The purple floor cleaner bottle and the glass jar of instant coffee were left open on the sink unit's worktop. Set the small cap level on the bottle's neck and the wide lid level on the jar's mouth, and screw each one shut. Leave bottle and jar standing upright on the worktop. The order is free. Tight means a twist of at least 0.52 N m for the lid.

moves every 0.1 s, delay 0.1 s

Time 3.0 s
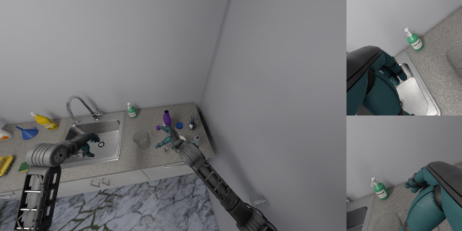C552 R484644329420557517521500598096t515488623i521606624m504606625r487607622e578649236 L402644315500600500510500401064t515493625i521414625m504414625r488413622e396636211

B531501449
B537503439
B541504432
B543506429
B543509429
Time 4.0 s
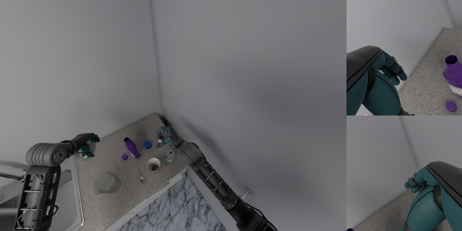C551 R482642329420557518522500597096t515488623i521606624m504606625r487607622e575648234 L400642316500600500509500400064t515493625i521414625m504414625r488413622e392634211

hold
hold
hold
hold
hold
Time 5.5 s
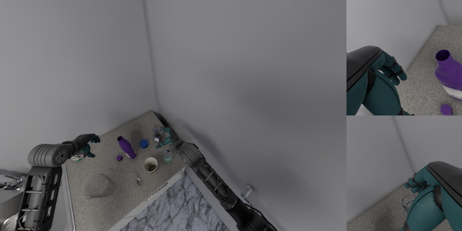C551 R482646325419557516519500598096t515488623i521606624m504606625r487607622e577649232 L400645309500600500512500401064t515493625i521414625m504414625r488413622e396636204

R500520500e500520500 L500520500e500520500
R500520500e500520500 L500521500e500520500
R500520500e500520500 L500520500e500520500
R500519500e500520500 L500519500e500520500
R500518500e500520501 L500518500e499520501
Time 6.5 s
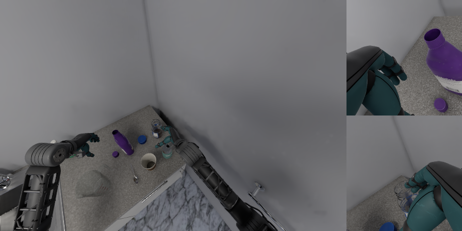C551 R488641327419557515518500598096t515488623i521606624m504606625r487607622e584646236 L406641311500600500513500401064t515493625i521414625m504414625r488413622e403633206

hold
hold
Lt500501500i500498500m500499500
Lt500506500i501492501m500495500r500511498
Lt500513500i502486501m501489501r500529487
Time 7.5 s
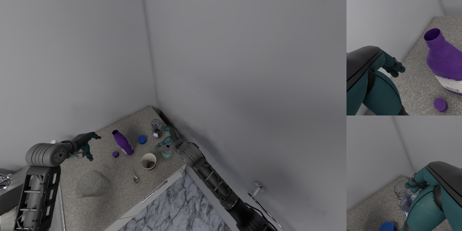C551 R488641327419557515518500598096t515488623i521606624m504606625r487607622e584646236 L406641311500600500513500401096t515512623i524395624m506394626r490460567e403633206

R491503500500501502500e498500503 L497510502500499500500t500496501i500502501m500502500
R481505499501502503500e496499506 L494521505t500484502i500512501m500511500
R473507499501502504500e493498508 L492530507500499500500t500485501m500511500
R468509499501502506500e489498509 L491536509t500488500i500511500m500511500
R464511498502503507500e484499508 L494542510500501500500t500499500i500501500m500501500
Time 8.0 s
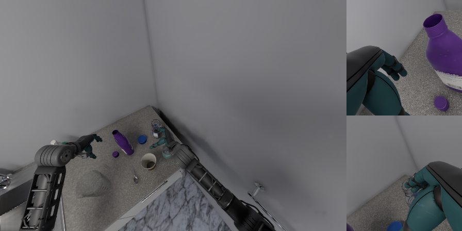C551 R477644327416552518521500598096t515488623i521606624m504606625r487607622e581646239 L403653314501600500514500401074t515496625i524408626m506406626r490460566e405635204

R461512498502504507500e479499505 L498545510500502501500t500489500i499507500m500508499r500500499
R462512498502503507500e471501498 L502543510500502501500t500497500i500503500m500505500r500501500
R465511498502503506500e467502490 L505541510500502500500i500503500m500505500r500500501
R469510497501503505500e468502489 L508535509t500493499i500503500m500505500r500500499
R473508498501502505500e475499494 L509530508t501477497i499511499m500511498r500500497
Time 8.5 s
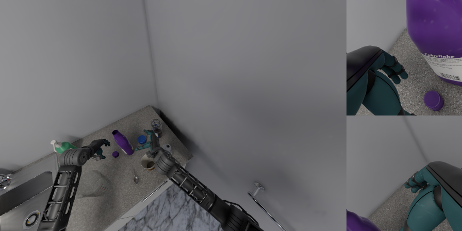C551 R457649325412540524527500596096t515488623i521606624m504606625r487607622e566646238 L405676319500600499511499401061t515490625i523413626m506414625r490460566e411638206

R479507499501502504500e484498501 L509524508501498500500t500497500i500502500m500503500r500500499
R484505499501502503500e490497504 L507518506t500511501i501497500m500496501r500500501
R490503499e495498503 L504510503m500494501
Lt500508500i500498500r500500501
hold
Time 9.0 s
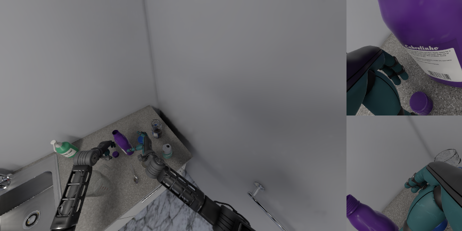C551 R450652325411536527529500596096t515488623i521606624m504606625r487607622e560645238 L408684321500600500513500401063t515492625i524414626m506414625r490460566e414640207

hold
hold
hold
R492503502e496497507 L501503500t500495500i500504500m500505500
R483506504e491493514 L501507500
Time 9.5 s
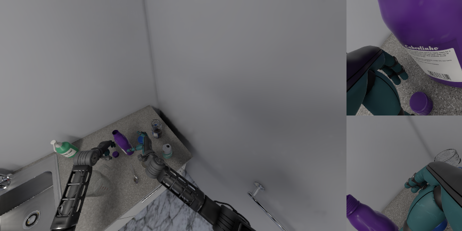C551 R449652325411536527529500596096t515488623i521606624m504606625r487607622e560645239 L408684321500600500513500401061t515492625i524415626m506415625r490460566e414640207

R475508506e485489519 L501510501i500504500m500505500
R470509507e480485522 L501512500t500496500i500505500m500505500
R468510508e477482524 L502513500t500496500m500505500
R468511508e474480523 L501512500t500496500i500505500m500505500
R471510508500500500500e474480519 L501511501t500496500i500505500m500505500
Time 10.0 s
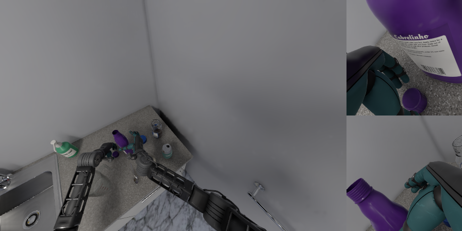C551 R433658329411536527529500596096t515488623i521606624m504606625r487607622e548636251 L409690322500600500513500401047t515485625i523422626m506424625r490460566e416641207

R475508507e475480515 L500510500t500496500i500505500m500505500
R480507505e478481512 L500508500t500496500i500506500m500505500
R485505504e483483509 L500507500t500495500i500506500m500505500
R492503502e490490505 Lt500495500i500506500m500505500
R497501501e497497502 Lt500499500i500501500m500501500
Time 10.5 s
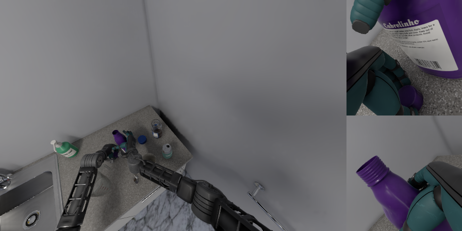C551 R423661332411536527528500596096t515488623i521606624m504606625r487607622e538627257 L409694322500600500513500401035t515480625i524430626m506431626r490460566e417641208

R500501500 Lt501482496i499508498m500507497r500500499
Lt503465488i498517494m500515493r500500497
Rt500505501i500495501m500495500r500495500 L500499499500499500500t505454480i497523492m499521490
L499489499500498500500t505456481r500500497
Rt500505501i500493501m500495500r500495500e501497504 L498477499500496500500t505456480i497525491m499522490r500500497
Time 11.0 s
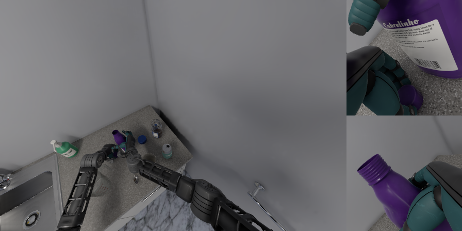C551 R423661332411536527528500596095t515492624i521601625m504602625r488602622e538627257 L409692321500600500514500401031t516477624i523431625m505432625r490460563e417641207

Rt500506500i500495500m500495500r500495500 L497466499500493500500
Rt500506500i500495500m500495500r500495500e501497505 L496459498500491500500r500500497
R500500500t500505500i500496500m500495500r500495500 L495454497500488500500
Rt500505500i500495500m500495500r500495500e502497506 L494451497500486500500r500499497
Rt500506500i500496500m500495500r500495500 L494450498500485500500
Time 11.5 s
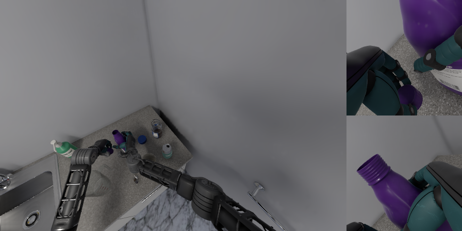C551 R423661332411536527529500596078t515500624i521593626m504595625r488595622e539626259 L406670320500600501533501406030t516477624i524431625m505432625r490460558e416641208

Rt500505500i500496500m500495500r500495500e501497504 L494450499499484500500
R499499500t500505500i500495500m500495500r500495500 L496451502499484500500t504457480r500499499
Rt500505500i500501500m499500500r500495500e501496506 L498451507500485500500
Rt500505500i500502500m500501500r500495500 L503453511500485500500
Rt500505500r500499500e501496504 L509454515500485500500m501522491r500499499
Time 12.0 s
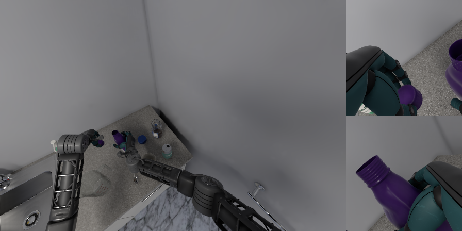C551 R423661332411536527529500596068t515508624i521591625m504592625r488588622e539624262 L404643322500600501559500419030t516477624i524431625m505432625r490458556e418637222

Rt500504500r500499500 L519461516499484500500
Rt500504500r500499500e501496505 L527469516499483500500
Rt500504500r500499500 L532482513500484500500
R500501499r500499500e500496504 L532491509500487500500
R500502499t500507500i500496501m500498500e500497503 L527499505500489500500
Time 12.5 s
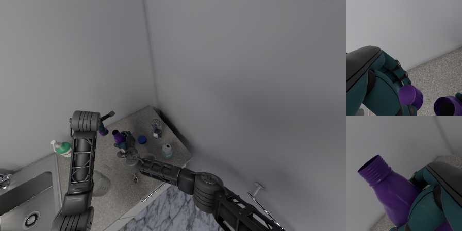C551 R423661332411536527529500596063t515514624i521592625m504592625r487590622e539622264 L419628330500600500580500440031t515477624i524431625m508432625r490457556e427631240

R500502500t501524495i500485500m500492499r500496500 L521502504500492500500
R500502500500500500500t503539488i499475498m500487498r500493500 L512503502500496500500
Rt503540486i499473497m500485498r500492500
Rt503540485i499471496m500482498r501491500 L500500500
Rm500482498r501491500
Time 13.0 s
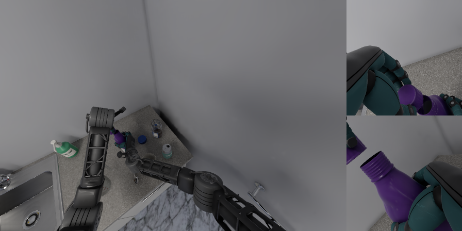C551 R423661332411536527528500596051t516521623i521587626m504588625r487587622e539622264 L424629331500600500584500446031t515477624i524431625m508432625r490457556e432630242

Rt503540484i499471495 L501500500
L504501501
L507501503t506456480m497523490
L508502503
L507503502
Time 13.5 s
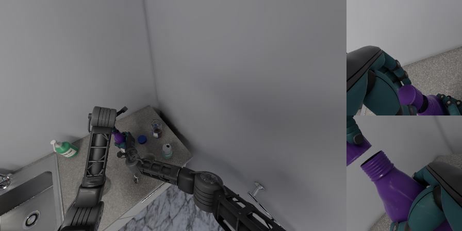C551 R423661332411536527528500596050t517521624i521586626m504587625r487586622e539622264 L427629332500600500584500446030t516477624i524431625m505432625r490457556e433630243

L505504500
L502504500
L500504500
Rt500541484r500492499 L500503500
L500503500500503500500
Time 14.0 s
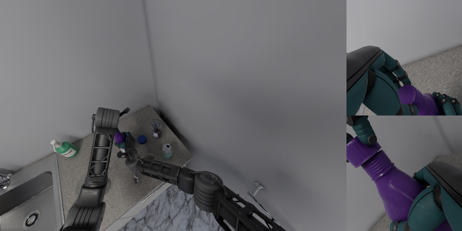C551 R423661332411536527528500596050t518521624i521586626m504587625r487585622e539622264 L428631332500600500584500446030t517477624i524431625m504433625r490457556e434631242

L500504500500506500500
L500504500500508500500e488500494
L500504500499510500500e485500493
L499504499499512501500
L500502500500513500500
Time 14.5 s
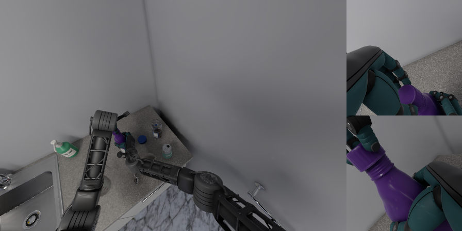C551 R423662332411536526528500596050t517521624i521585626m503587625r487585622e539622264 L428633332500600500574500433030t517477624i524431625m504433625r490457556e429632239

Rt499541484i500473496r501492499 L500500500500508500500
L499500500500503500500t502459482i497524492m501520491
Lt500466488i498520494m501516494r500499500
Lt499468489i498519494m501515494
L500500500
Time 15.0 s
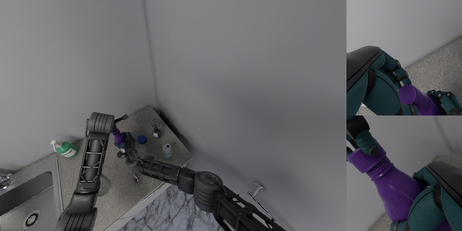C551 R423661332411536526528500596050t517521624i521585626m504587625r487585621e539622264 L428633332500600500569500427031t516477624i525431625m506432626r490457556e427632238

L500503500
L500507500
Rt498541484m501485497 L500508500
L500507500t504467489i496517495
L500504500500501500500
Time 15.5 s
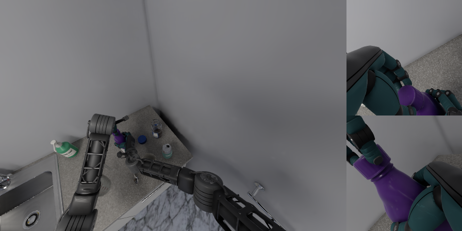C551 R423661332411536526528500596050t515521624i522585626m504587625r487586621e539622264 L428636332500600500569500427031t514478624i525432625m506432625r490456556e428633237

L500503500500503500500t505464487i497518494m499517493
L500503500500512500500t505461485i497521493m499519492
L499503500500523500500t505457482i497523492m499521491
L499503500500533500500t505455480i497524491m500521490
L499503501500540500500t504455480
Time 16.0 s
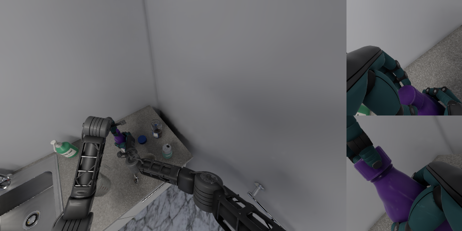C551 R423661332411536527529500596050t515521624i522585626m504587625r487586621e539622264 L428636332500600500543500409030t517478624i524432625m505433625r490456556e422633233

L499503501500544500500
L500503501500545500500
L500503501500545500500
L500503501500544500500
L500503500500544500500
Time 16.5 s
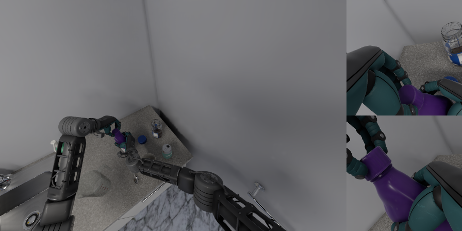C551 R423661332411536527529500596050t515521624i521585626m504587625r487586621e539622264 L428637333499600499463499407030t517478624i524432625m506433625r490456556e411627232

L501503500500545499500
L501503501500545499500
L501503501500545500500
L501503500500545500500t501455480
L501504500500543500500
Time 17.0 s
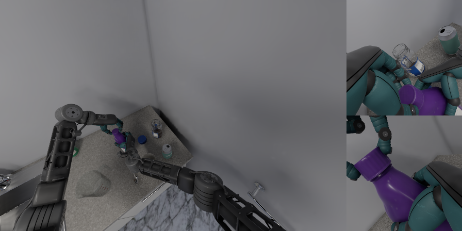C551 R423661332411536527529500596050t516521624i521585626m504587625r487586621e539622264 L428637333500600500406500465030t518478624i524432625m506434625r490456556e409615244

L501503500500536500500
L501503499500527500500
L501503499500515501500
L500503500500506501500
L500503500
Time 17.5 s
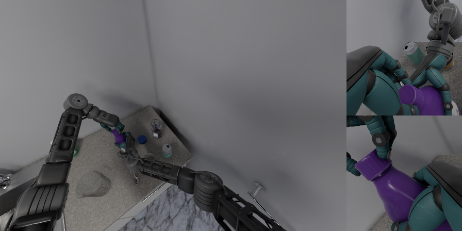C551 R423661332411536527529501596050t516521624i521585626m504587625r487586621e539622264 L428637333500600500400500506030t517478624i524432625m506434625r490456556e412606253

hold
Lt499465487i497518494m500515494
Lt499487497i499506498m500505498
R500503499 L500502499500499501500t500501500i500499500m500499500
R500504499 L499502498500498501500t500503500i500497500m500497500
